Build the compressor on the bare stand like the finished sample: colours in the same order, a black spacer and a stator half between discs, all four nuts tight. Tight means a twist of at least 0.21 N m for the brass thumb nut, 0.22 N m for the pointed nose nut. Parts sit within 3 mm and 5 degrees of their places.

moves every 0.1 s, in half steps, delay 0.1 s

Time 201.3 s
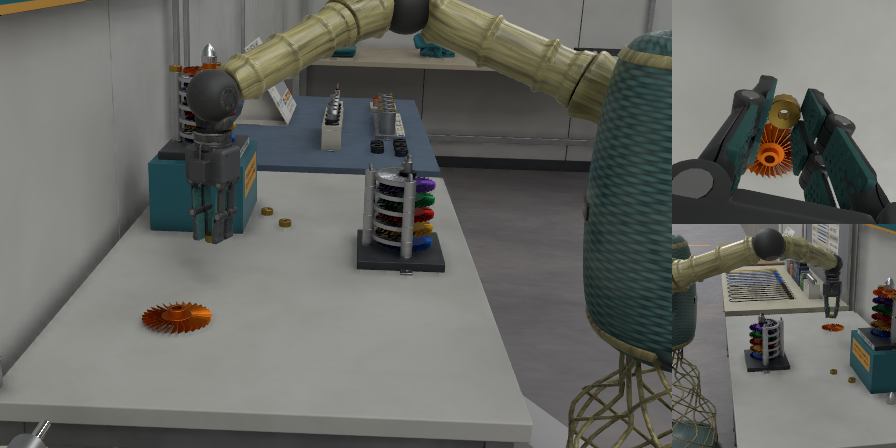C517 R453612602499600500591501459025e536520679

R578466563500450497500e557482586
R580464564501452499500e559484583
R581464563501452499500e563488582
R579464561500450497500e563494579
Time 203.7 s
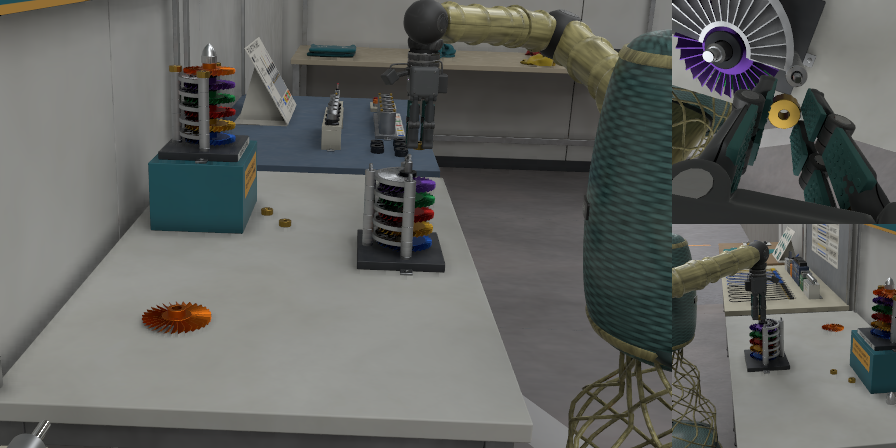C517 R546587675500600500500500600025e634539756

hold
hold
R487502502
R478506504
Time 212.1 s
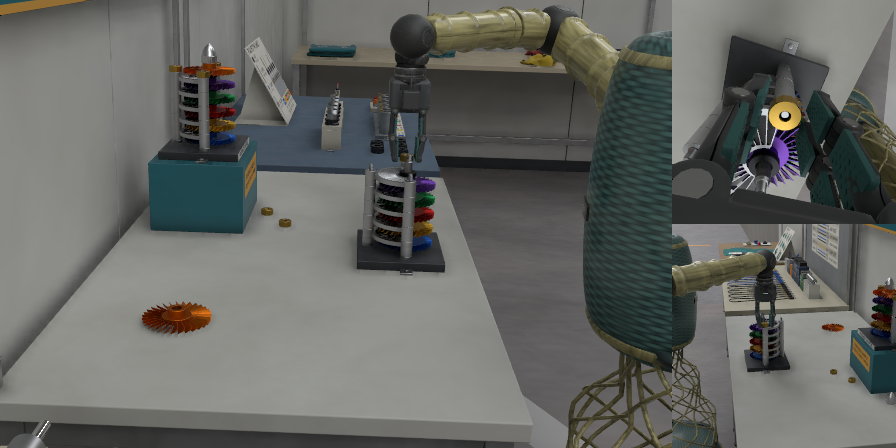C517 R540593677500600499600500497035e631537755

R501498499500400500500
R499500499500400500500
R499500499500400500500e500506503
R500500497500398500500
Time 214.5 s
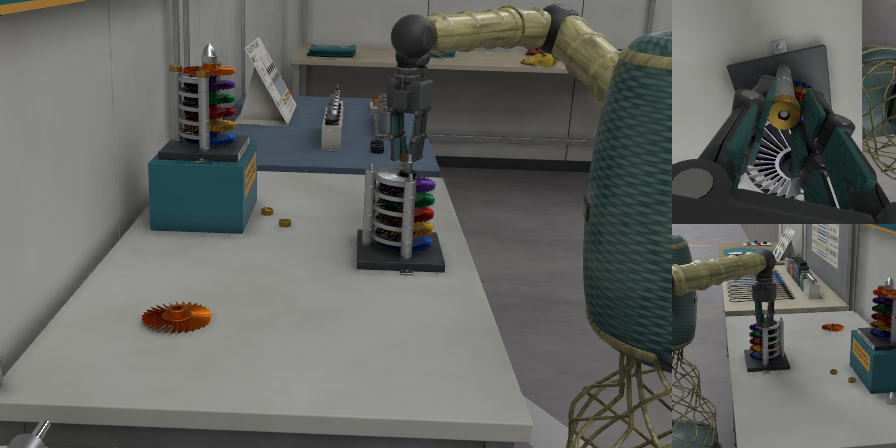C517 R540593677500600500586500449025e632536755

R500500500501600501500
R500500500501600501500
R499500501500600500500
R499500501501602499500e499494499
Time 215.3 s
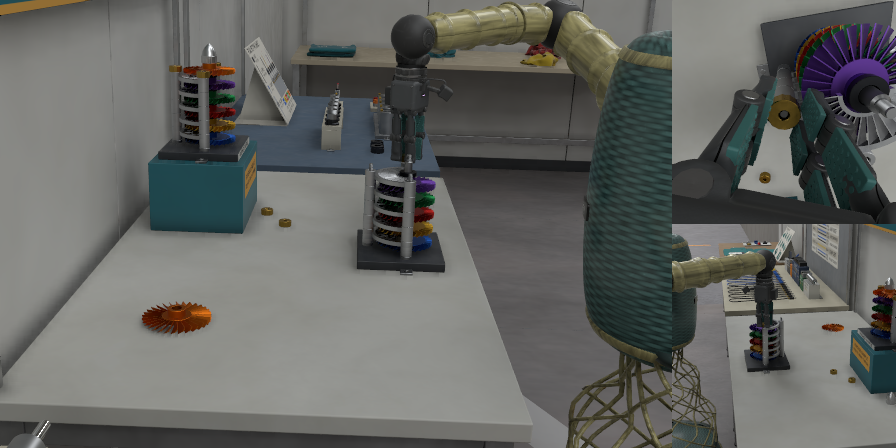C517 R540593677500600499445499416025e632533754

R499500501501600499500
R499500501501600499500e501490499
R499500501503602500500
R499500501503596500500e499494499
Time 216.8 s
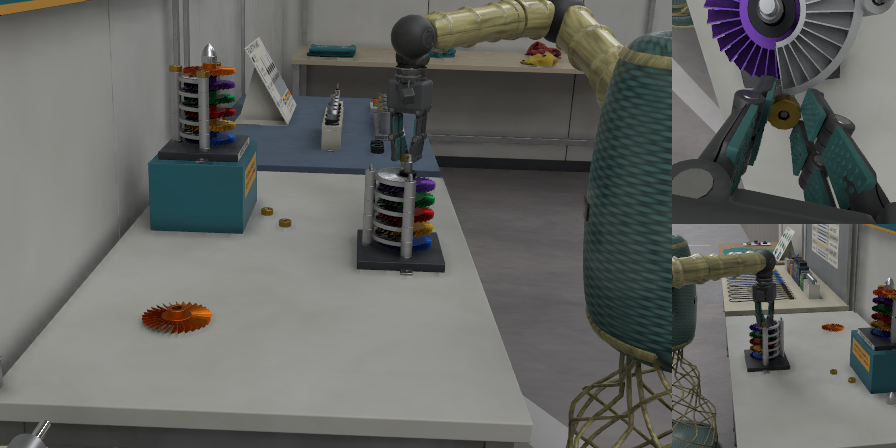C517 R540593677500600499410500543025e633529753

R500500500501466499500
R500500500500438500500
R501500499500414500500e500510503
R500498497500402500500
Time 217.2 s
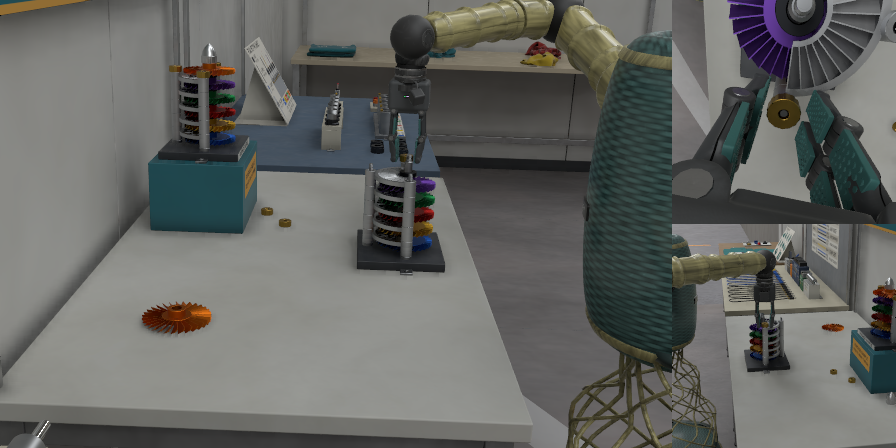C517 R540593677500600500401500510035e633529753

R500498497500400500500
R500500497500400500500e497510503
R501500499500400500500
R500500500499400499500
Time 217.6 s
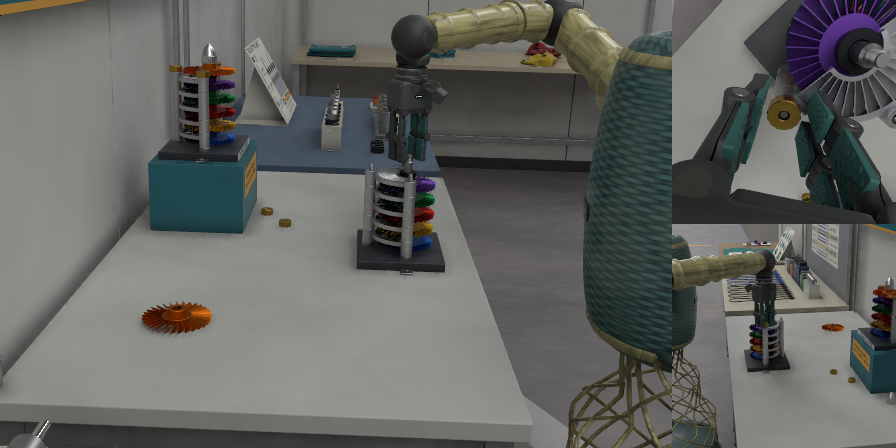C517 R540593677500600500421500439035e632531754

R499500499499400499500e500508503
R500498497500400500500
R500498497500400500500e497510503
R500500500500400500500
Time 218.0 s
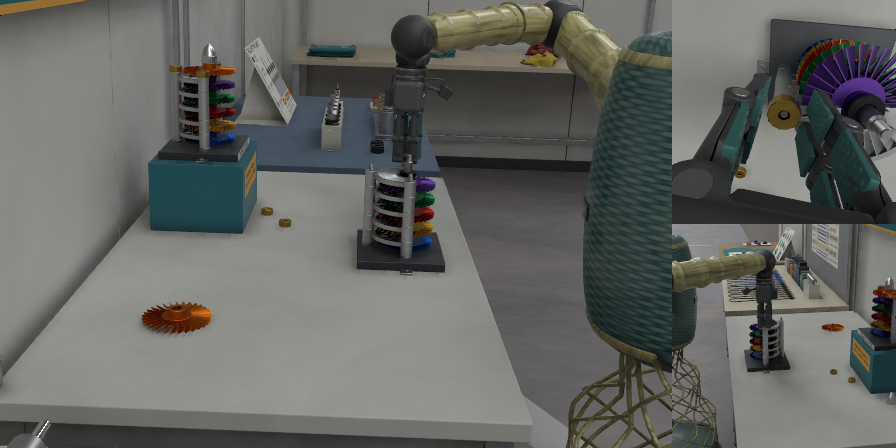C517 R540593677500600500475500403035e632533754

R500500500500400500500
R501500499500398500500
R500500497500400500500e499508501
R499500499500400500500
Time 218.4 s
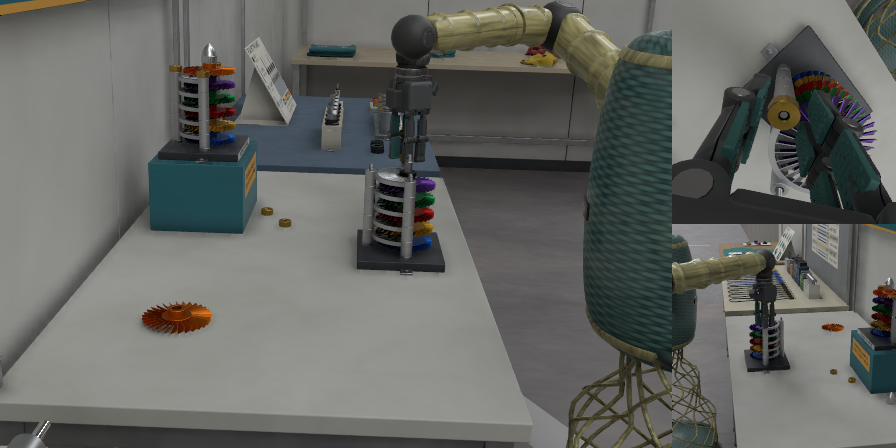C517 R540593677500600500556500417035e632534754

R500500500500400500500
R500498500500400500500e499508501
R500498497500400500500
R500500497500400500500
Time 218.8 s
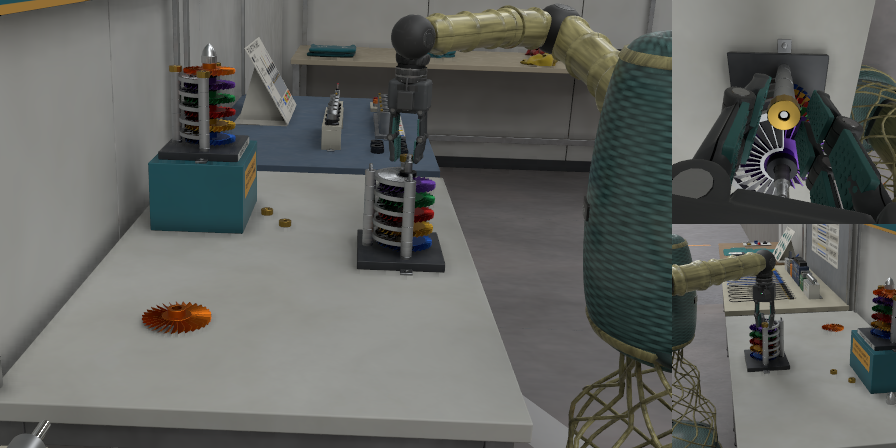C517 R540593677500600500598500479035e632536755

R500500500500400500500e500510503
R500498500500400500500
R500500500499400499500
R500500497500400500500
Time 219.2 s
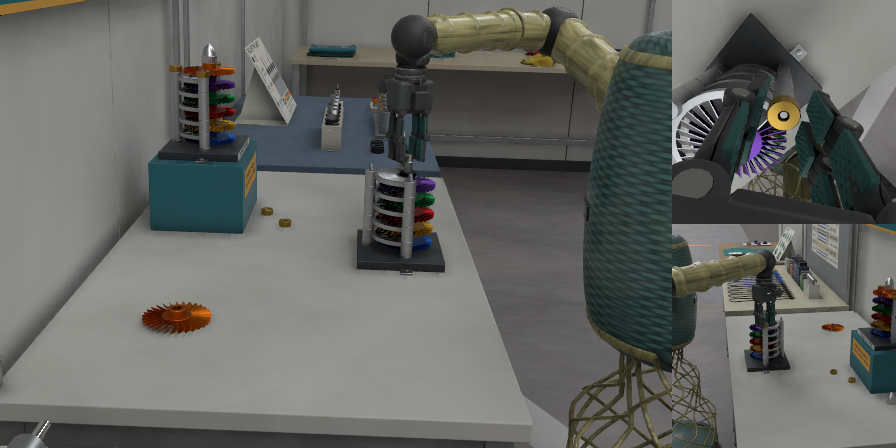C517 R540593677500600500586500552035e631537755

R500500497500400500500e496510502
R501498499500398500500
R500500500500400500500
R499500499500408500500
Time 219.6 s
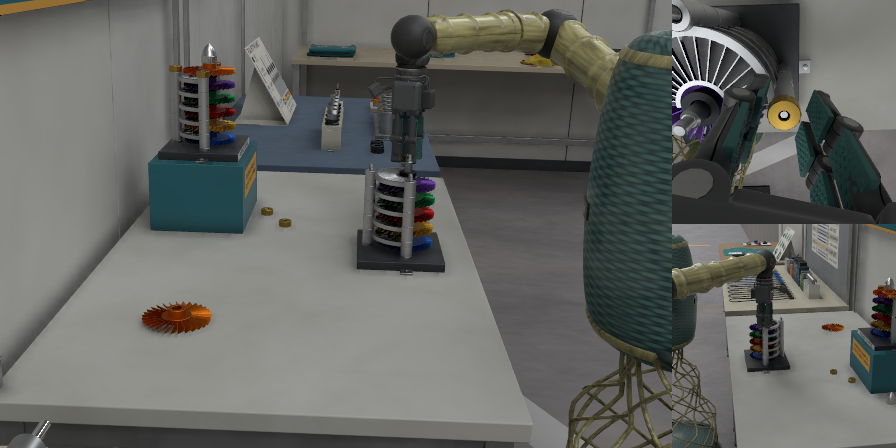C517 R540593677500600500526500596035e631539755

R500500497500422500479
R500498497500456500500
R501498499500498500500e497508500
R500498497500542500500
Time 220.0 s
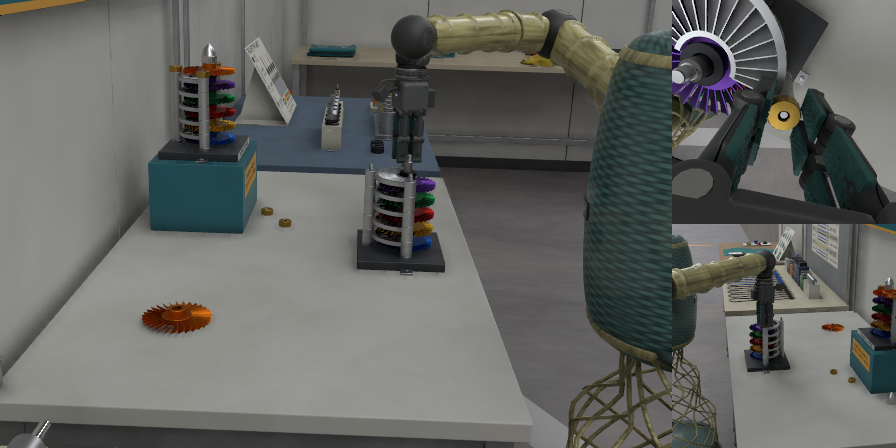C517 R540593677500600500482500598025e631539755

R500498497500578500500
R500498497500596500500
R500498497500600500500
R501498499500600500500e501498499
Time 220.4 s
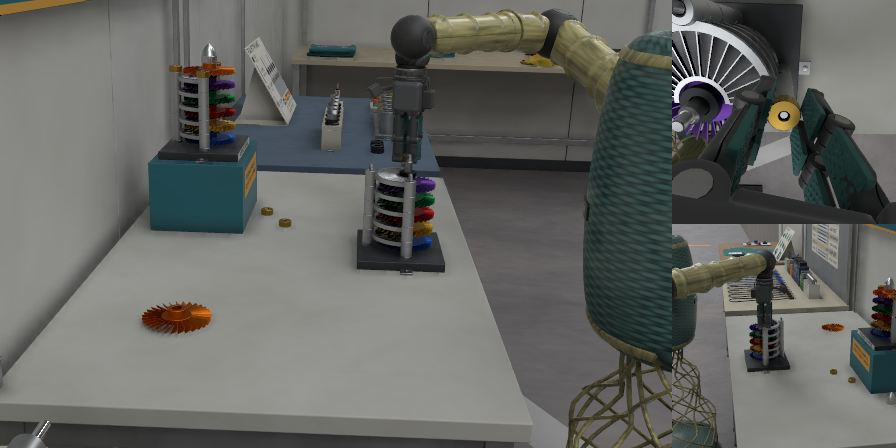C517 R540593677500600500539500592025e631539755

R500498497500602500500
R500498497500602500500
R500498497501600501500
R500498497501600501500e500498500
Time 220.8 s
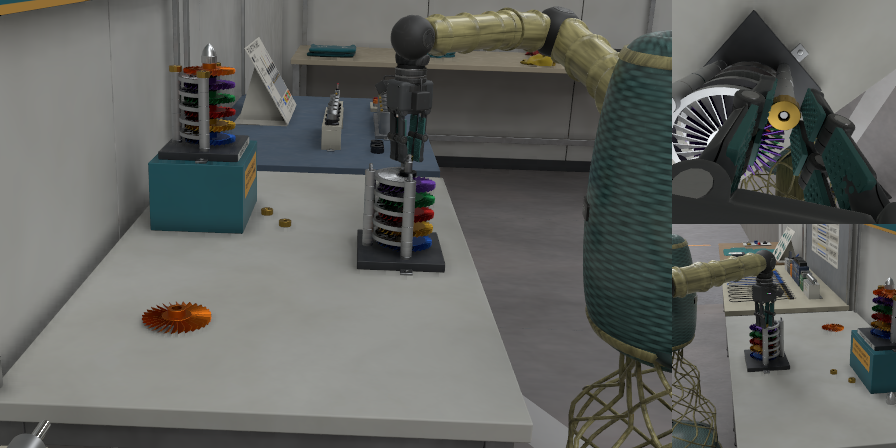C517 R540593677500600499588500548025e631537755

R499498499500600500500
R499498499500600500500
R499498499500600500500
R499498499500600500500e501496499
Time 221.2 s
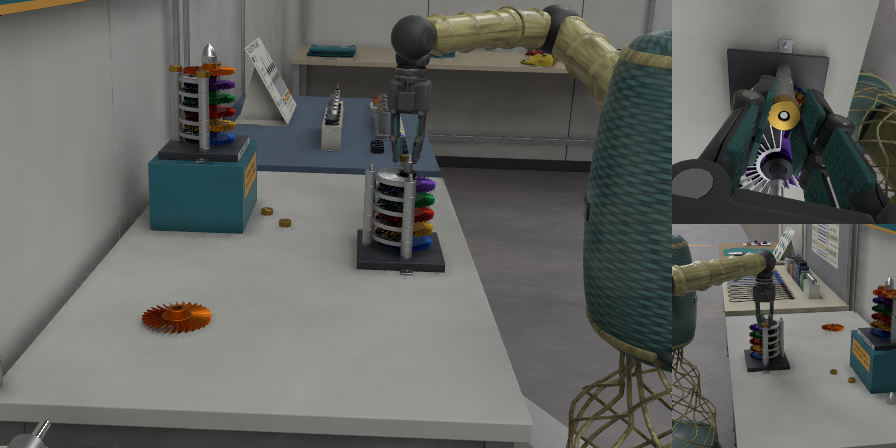C517 R540593677500600500594500466025e631536755

R499498499501600501500
R499498499501602501500
R499498499501600501500e499496499
R499498499501600501500
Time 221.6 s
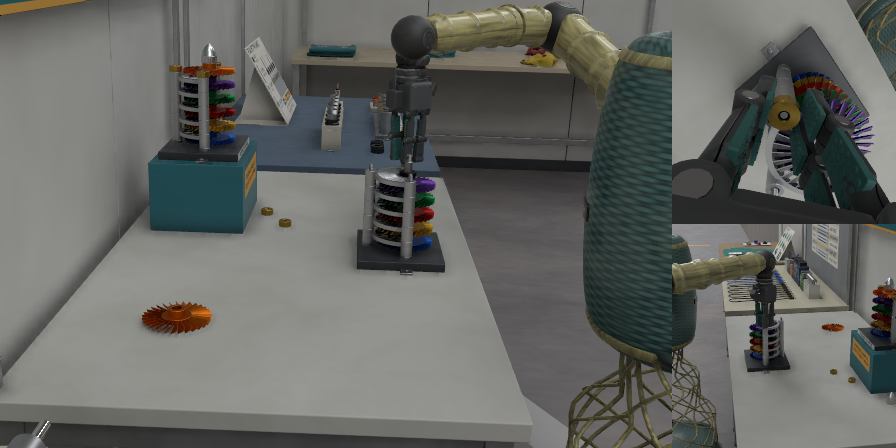C517 R540594677500600500545500411025e632534754

R500498500501602501500
R500498500501602501500
R500498500503600500500e499494499
R499498499503600500500
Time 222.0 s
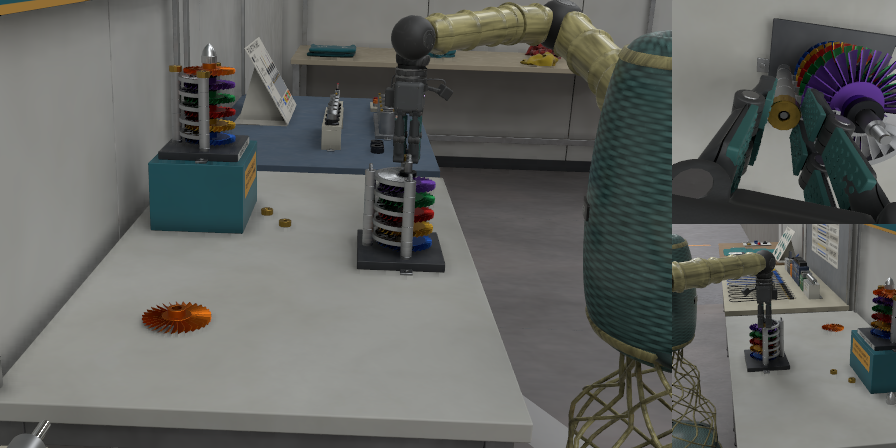C517 R540594677500600500471500404025e632533754

R499498499501600501500
R500498500501600501500
R500498500501600499500e499494499
R500498500501600499500
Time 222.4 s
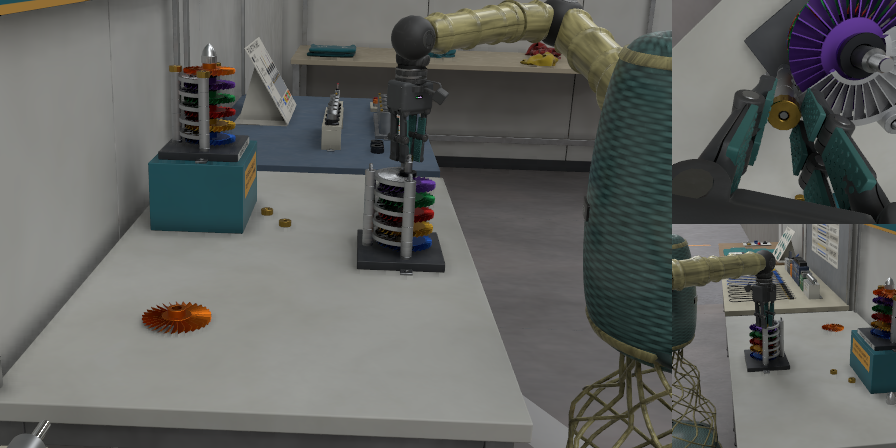C517 R540594677500600500413500451025e632531754

R500498500501600501500
R500500500501596501500
R500500500501586499500e499494499
R500500500501566499500
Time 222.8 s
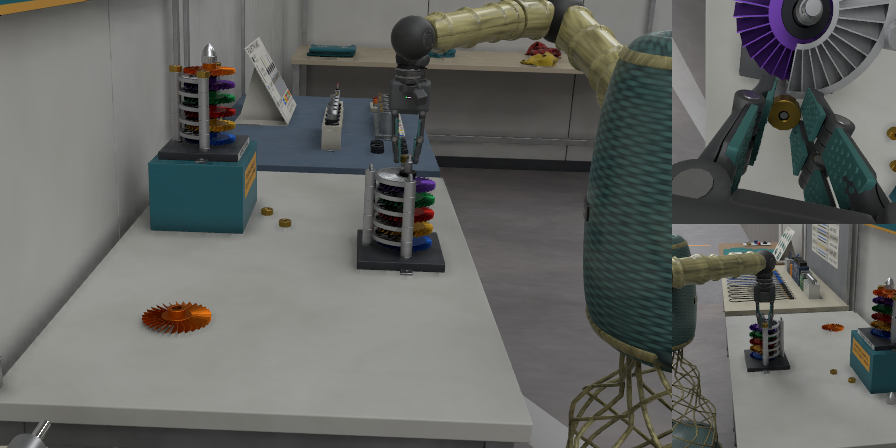C517 R540594677500600500402500521025e633529753

R500498500500534500500
R500498500500510500500
hold
hold
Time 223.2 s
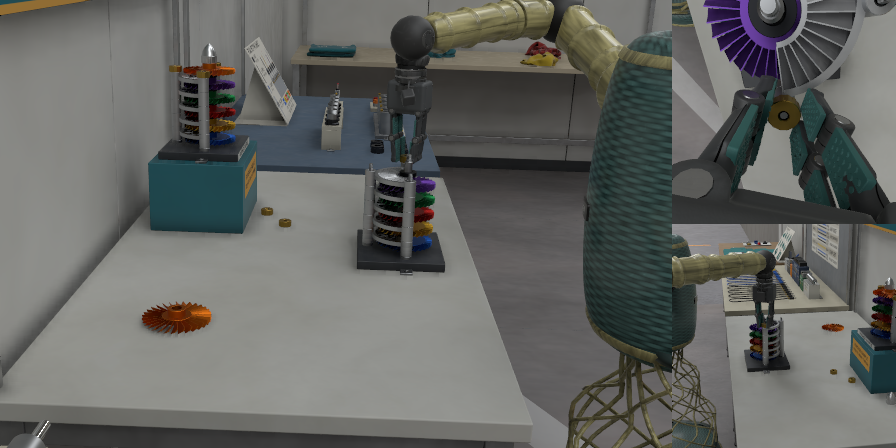C517 R540594677500600500410500543025e633529753

R500498500500486500510
R501498499500468500500
R500500497500440500500
R500500497500414500500e496510502
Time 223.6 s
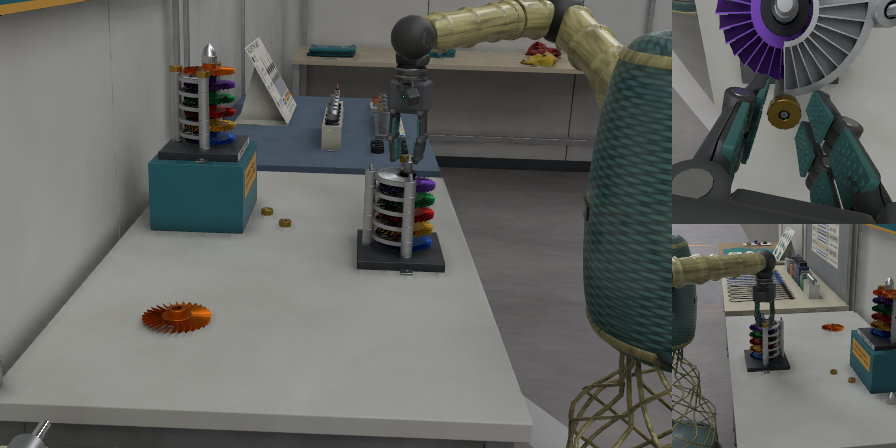C517 R540593677500600500404500527035e633529753

R499500499500402500500
R500500500500400500500
R501500499500400500500e499508501
R500498497500400500500
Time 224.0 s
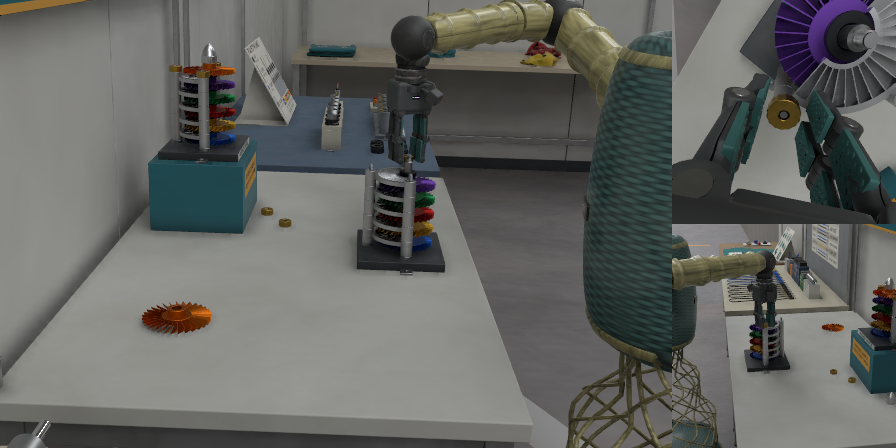C517 R540594677500600500410500455035e632531753

R499498499500398500500e496510502
R500500500500398500500
R501500499500400500500
R501500499500400500500e497510500
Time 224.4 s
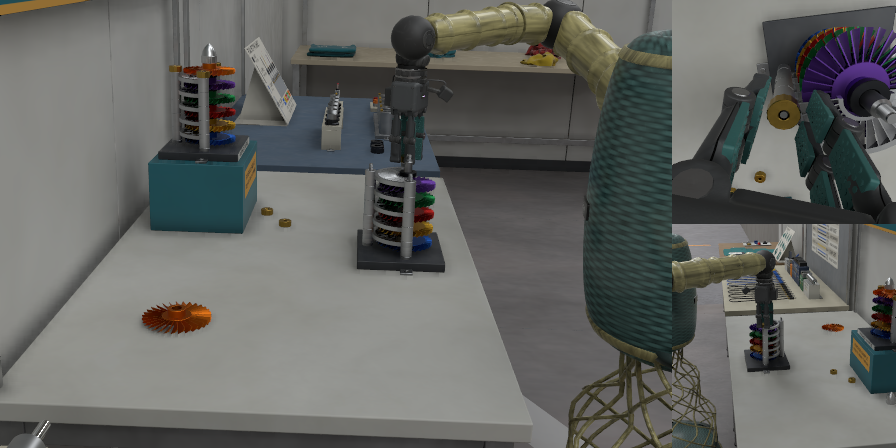C517 R540594677500600500466500406035e632533754

R500498497501400499500
R499500499501400499500
R499500499500400500500e500508503
R501500499499400499500
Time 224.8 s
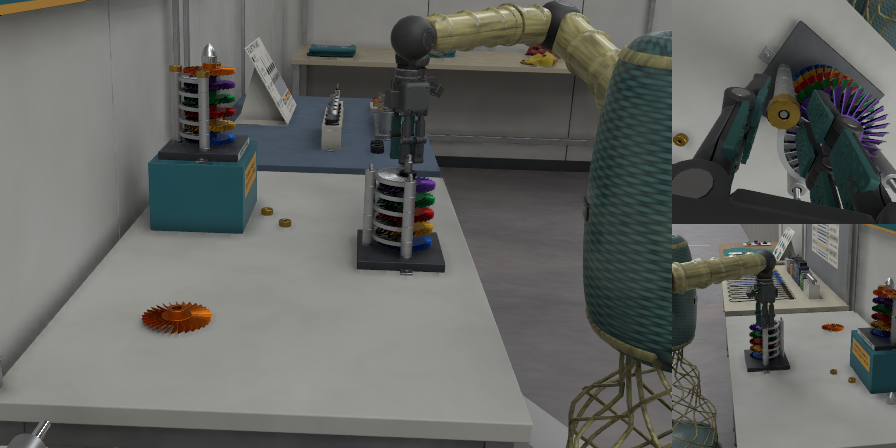C517 R540594677500600500540500408035e631534754

R501500499499400499500
R499498499500400500500e497512503
R499498499500400500500
R500500500500400500500
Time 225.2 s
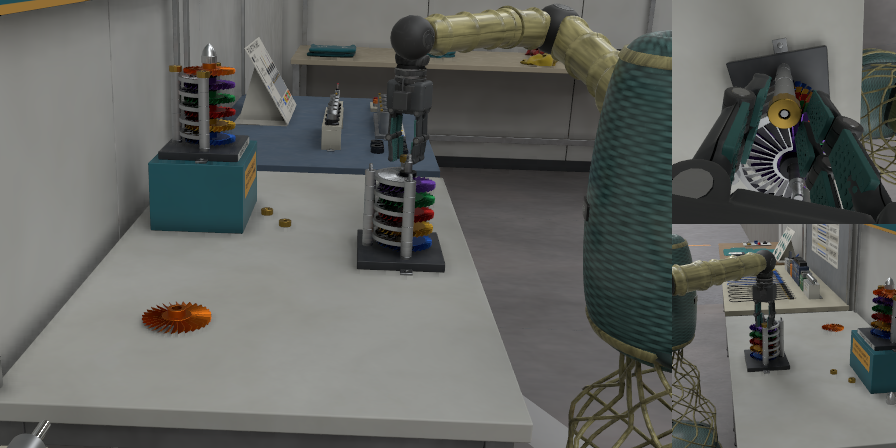C517 R540594677500600500592500460035e631536755

R501500499500398500500
R501500499500400500500
R500500500499400499500e499510501
R500500500499400499500
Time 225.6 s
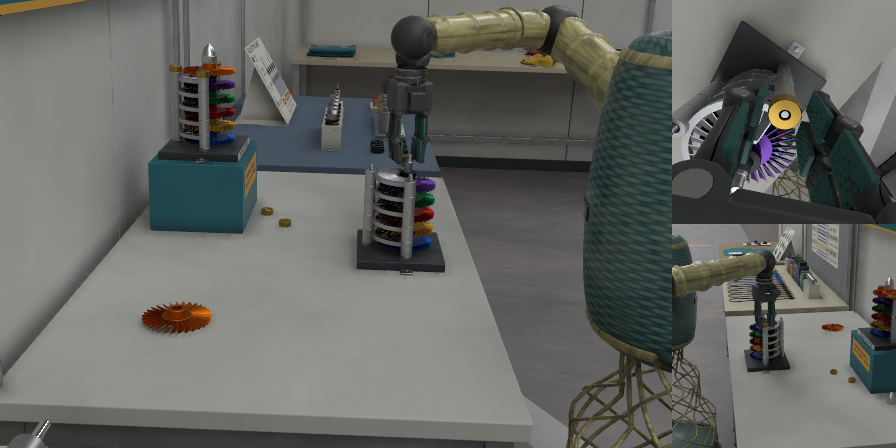C517 R540594677500600500594500535035e631537755

R500500500500400500500
R500498497500400500500
R500498497500400500500e499506501
R500500497500400500500
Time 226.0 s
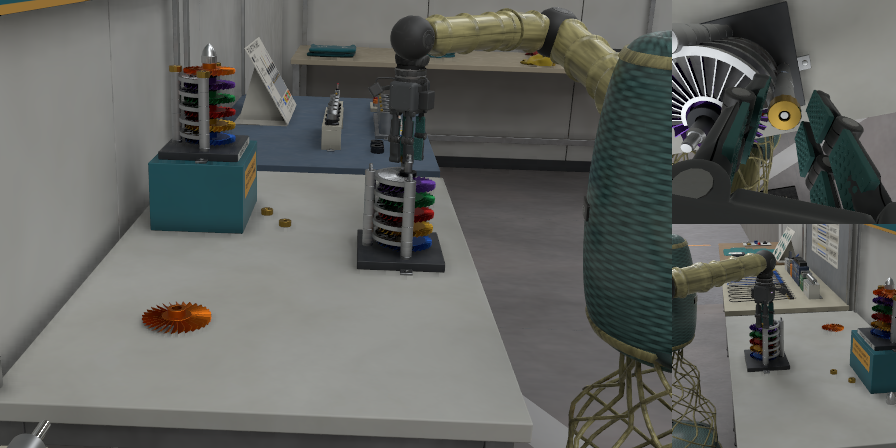C517 R540594677500600500552500585035e631538755

R501500499499408499500
R500498500499422499479
R499498499500456500500
R500500497500498500500e499506501
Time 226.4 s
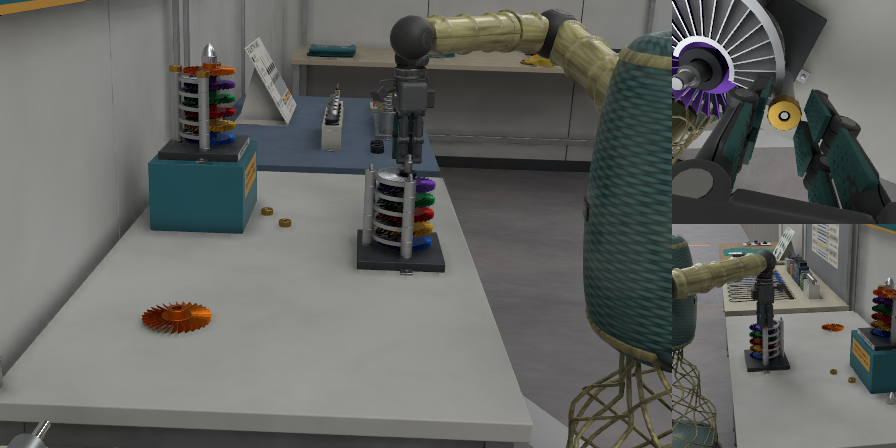C517 R540594677501600500487500599032e631539755

R500500497500542500500e499506501
R500500497500578500500
R500500497501596501500
R500500497501602501500
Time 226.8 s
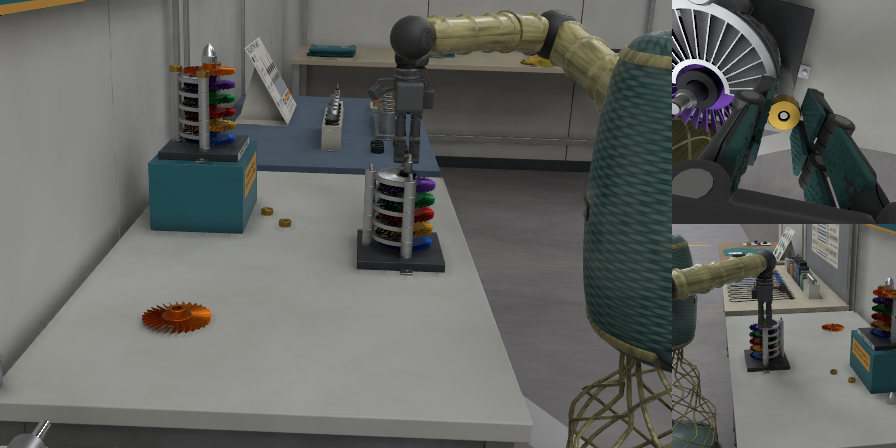C517 R540594677501600500511500599025e631539755

R500500497501602501500e500500500
R500500497500602500500
R500500497500602500500
R500500497500602500500
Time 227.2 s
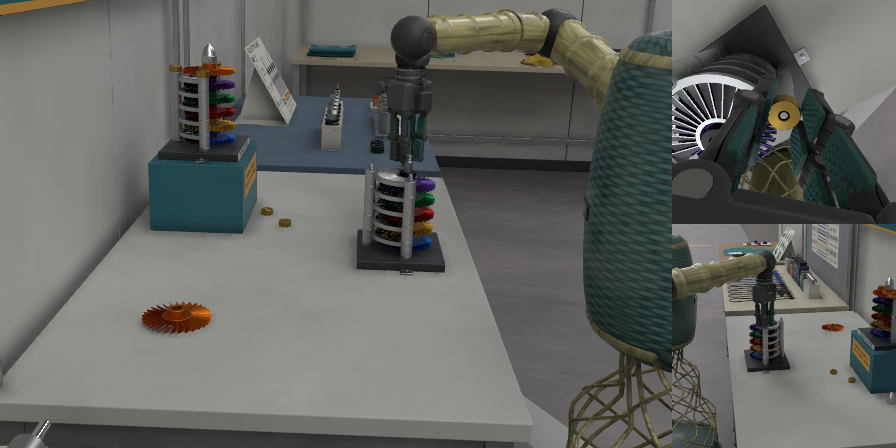C517 R540594677500600500577500564025e631538755

R500500497500602500500
R500500497501600501500e499498499
R500500497501602501500
R500500497500602500500
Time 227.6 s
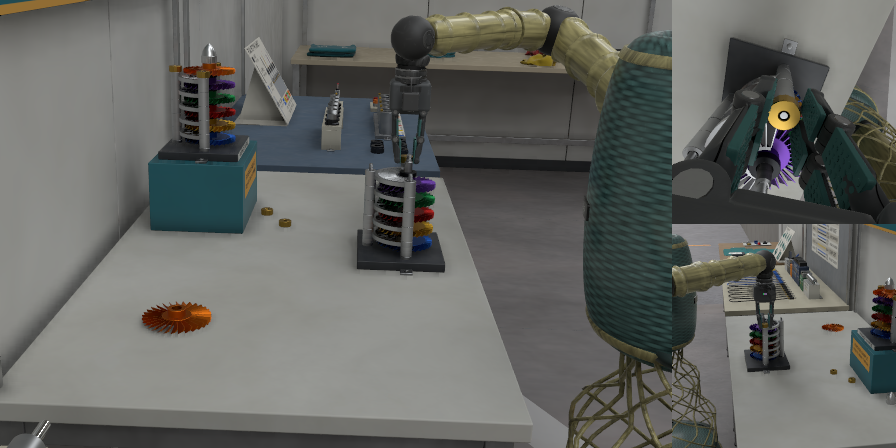C517 R540594677500600500599500485025e631537755

R500500497500600500500
R500500497501600501500e503494500
R500500497501602501500
R500500497500602500500
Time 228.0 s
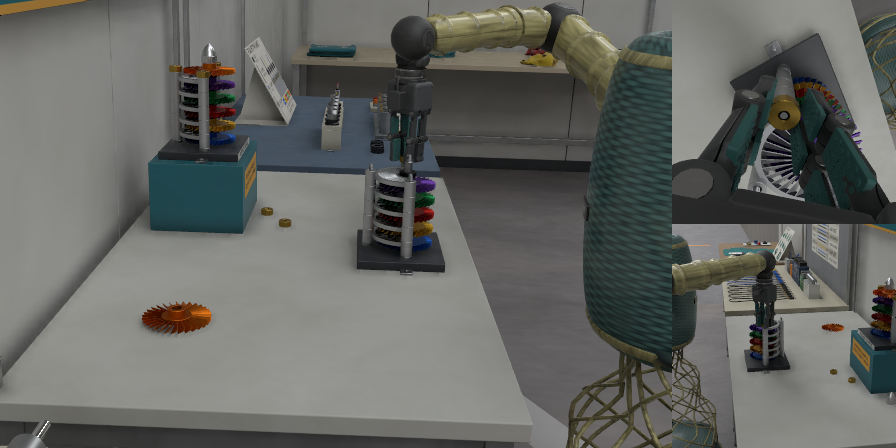C517 R540594677500600500561500421025e632535755

R500500497500600500500e499498499
R500500497501600501500
R500500497501600501500
R500500497500600500500
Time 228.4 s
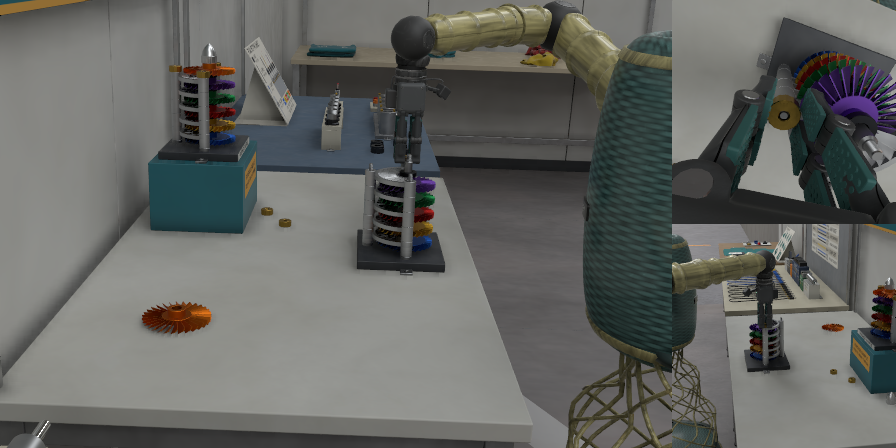C517 R540594677500600500489500401025e632534754

R500500497500600500500e497496497
R500500497500600500500
R500500497500602500500
R500500497500602500500e500492497
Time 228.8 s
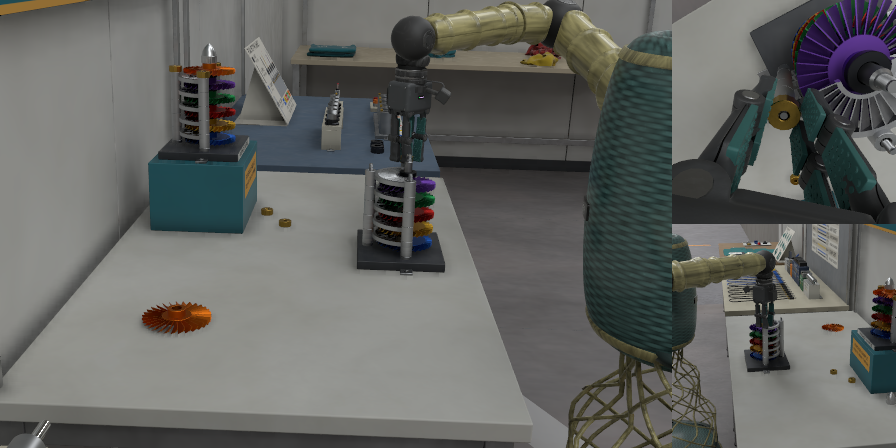C517 R540594677500600500424500435025e632532754

R500500497500600500500
R500500497500600500500
R500500497501596499500e499494499
R501500499501584499500
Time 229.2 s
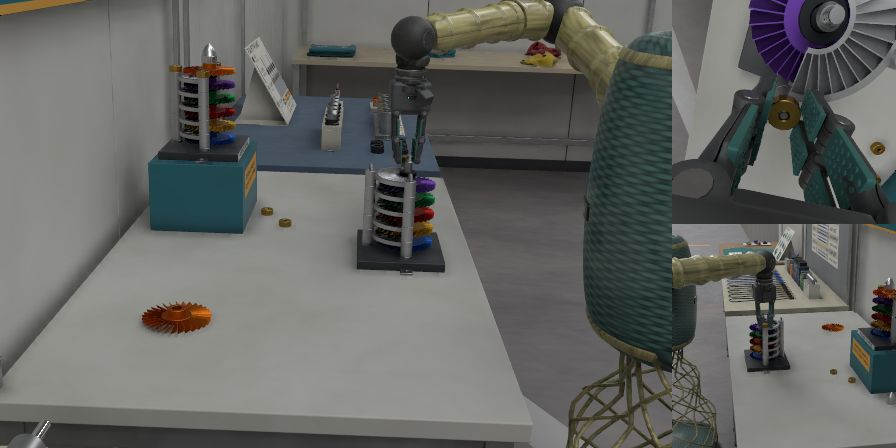C517 R540594677500600500400500505025e632530753

R501500499500566500500
R501500499500536500500
hold
hold
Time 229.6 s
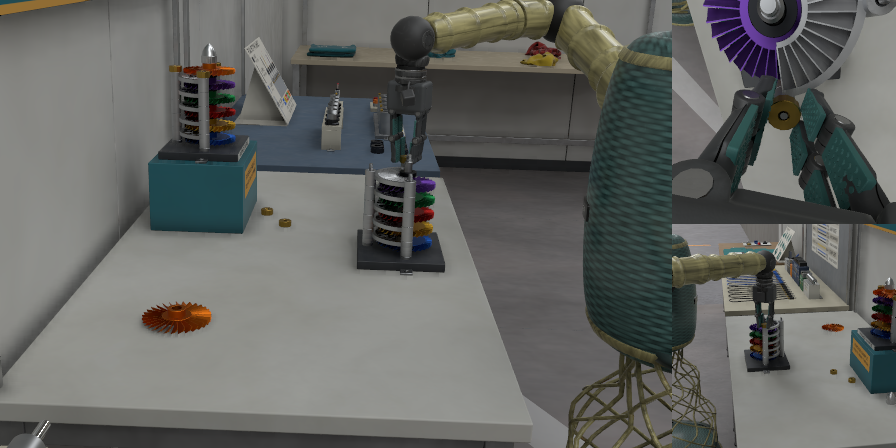C517 R540594677500600500409500542025e632529753

R500500497500486500510
R500500497500468500500
R500500497500438500500e497510503
R500500500500412500500
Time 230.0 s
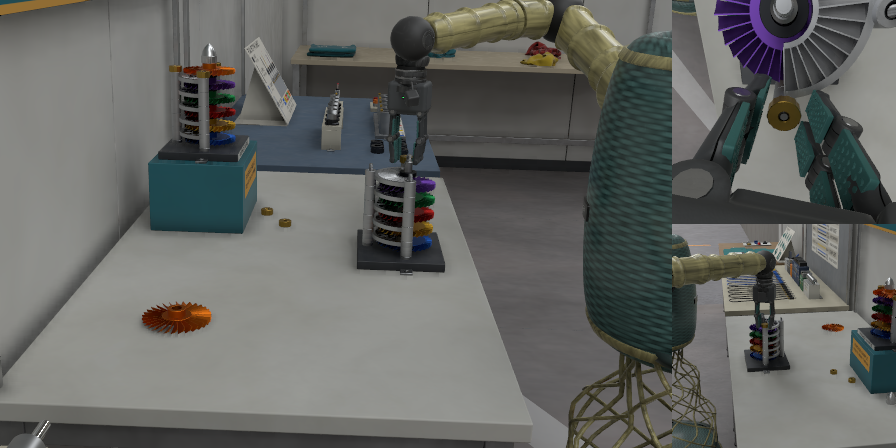C517 R540594677500600500404500527035e632529753

R500500500500402500500
R500498500500400500500
R500498497500398500500e497512503
R500500497500400500500
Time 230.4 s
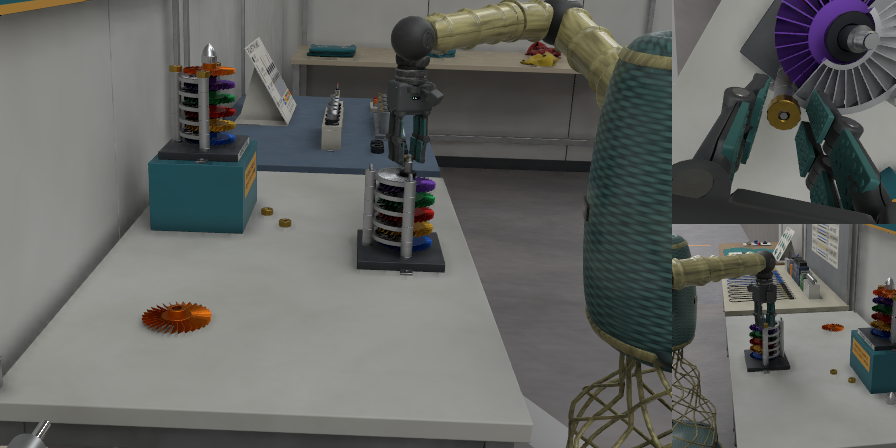C517 R540594677500600500411500455035e632530753

R500500500500400500500
R500500500500400500500e499510501
R500500497500400500500
R499500499501400499500
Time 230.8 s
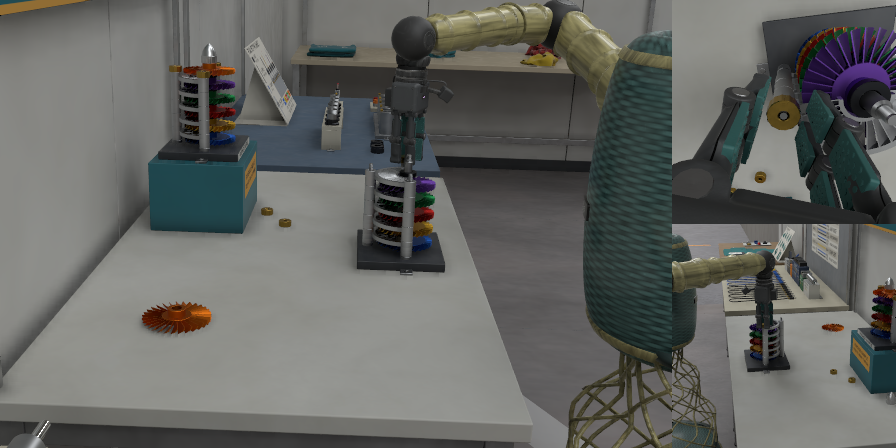C517 R540594677499600500457500410035e632533754

R500498500501400499500e496510502
R501498499499400499500
R501500499499400499500
R499500499500400500500
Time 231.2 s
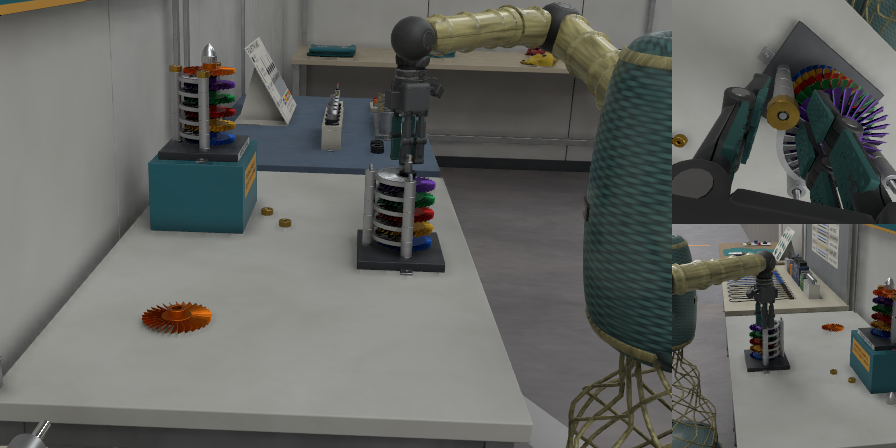C517 R540594677500600500539500408035e632535754

R499500499500400500500
R500498497500400500500e500508503
R501498499500400500500
R500500500500398500500
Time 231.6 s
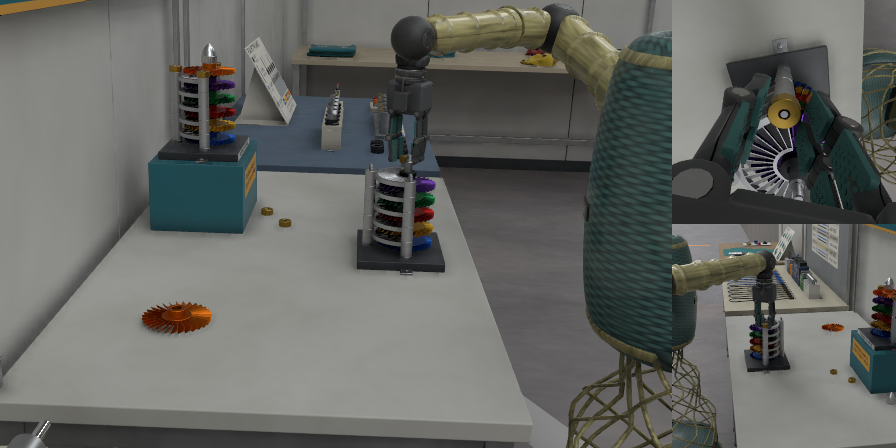C517 R540594677500600500592500461035e631536755

R499500499499400499500e497512503
R500500497499400499500
R500500500500400500500
R500498500500400500500
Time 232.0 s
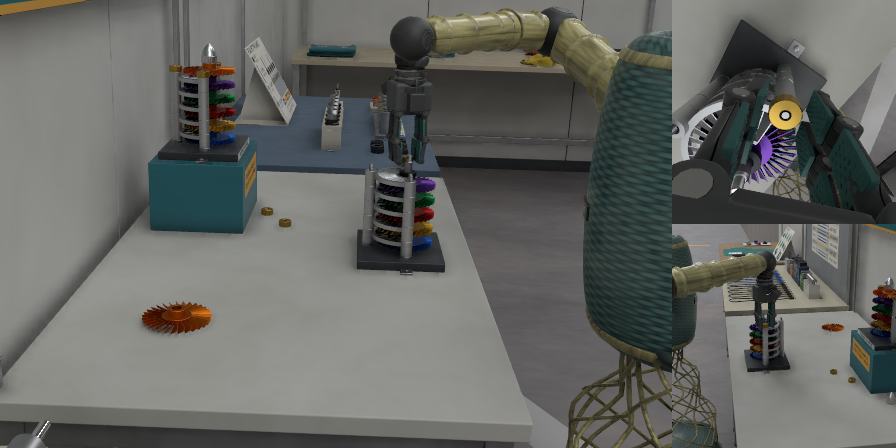C517 R540594677500600500594500534035e631538755

R501498499500400500500
R500500497500400500500e499508501
R501500499500398500500
R500500500499400499500
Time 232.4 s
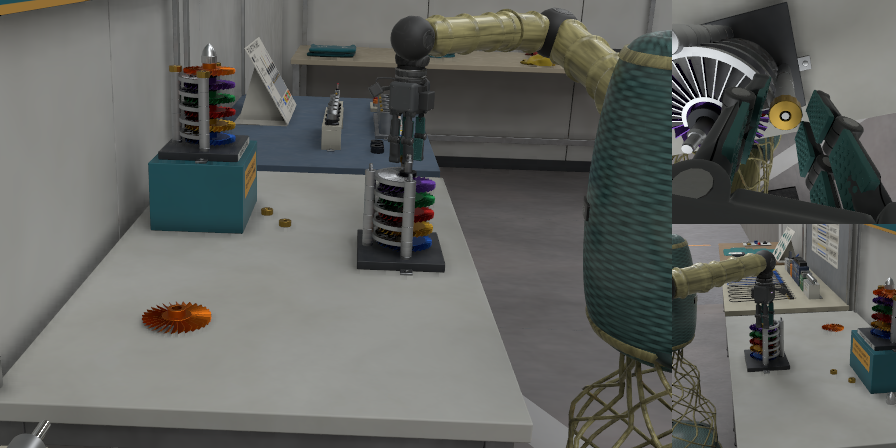C517 R540594677500600500553500585035e631538755

R499498499499408499500
R500500497500422500479e499506501
R501500499500456500500
R500500500500498500500
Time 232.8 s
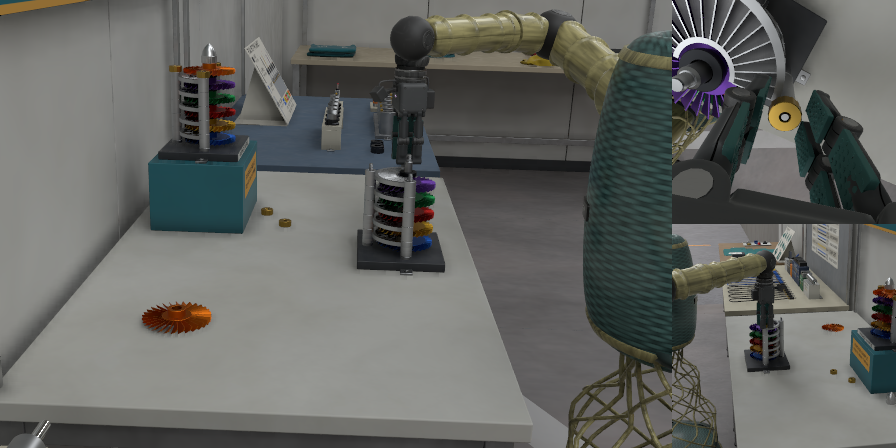C517 R540594677500600500483500599029e630539755

R500500497500544500500
R500500497500582500500
R500500497500600500500e500498500
R500500497501604501500
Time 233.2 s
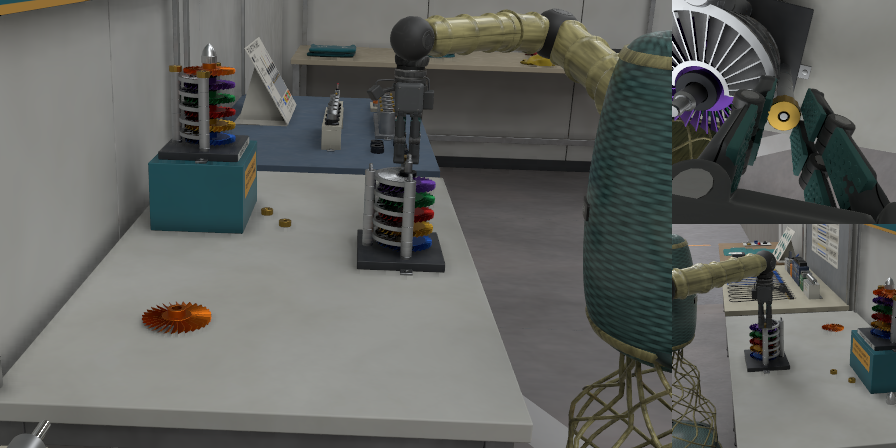C517 R540594677500600500522500597025e631539755

R500500497501606501500
R500500497500606500500e501496499
R500500497500606500500
R500500497500606500500
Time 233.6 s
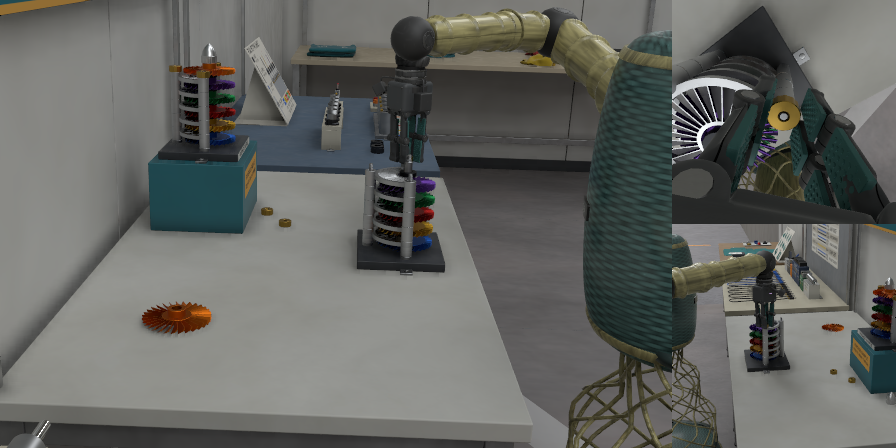C517 R540594677500600500579500561025e631538755

R500500497500606500500e499498499
R500500497500606500500
R500500497501606501500
R500500497501606501500
